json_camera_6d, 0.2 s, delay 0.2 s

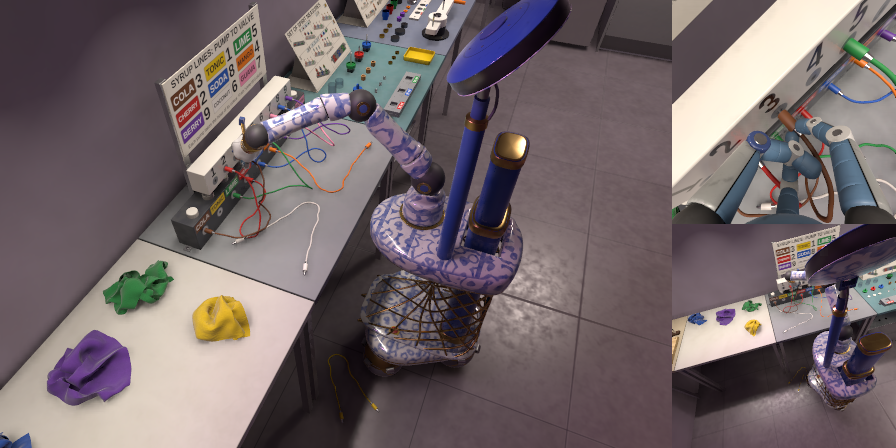R -336 -238 1717, -39 10 91, 87 35 34, 31, tips 0 28 100, 8 20 147, -11 19 147. Base. Camera 2169, -1 -67 -74
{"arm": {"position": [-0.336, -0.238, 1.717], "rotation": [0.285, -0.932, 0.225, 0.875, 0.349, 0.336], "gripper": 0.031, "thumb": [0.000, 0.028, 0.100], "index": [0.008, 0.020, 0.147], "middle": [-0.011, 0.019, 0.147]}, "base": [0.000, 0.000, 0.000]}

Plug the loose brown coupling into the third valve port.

{"arm": {"position": [-0.345, -0.244, 1.720], "rotation": [0.286, -0.932, 0.223, 0.869, 0.351, 0.350], "gripper": 0.018, "thumb": [0.000, 0.028, 0.101], "index": [0.001, 0.004, 0.142], "middle": [-0.002, 0.005, 0.142]}, "base": [0.000, 0.000, 0.000]}
